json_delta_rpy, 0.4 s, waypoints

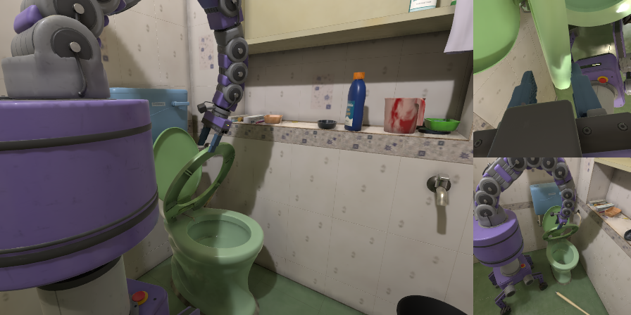R 464 -106 751, -7 41 -91, -32 -88 -36, 45. Base. Camera -323 -450 930, 93 27 -26, 28 -96 0

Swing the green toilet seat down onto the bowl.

{"arm": {"position": {"x": -24.6, "y": -67.2, "z": -71.8}, "rotation": {"roll": 2.3, "pitch": -2.9, "yaw": -0.6}, "grip": 0.78}}
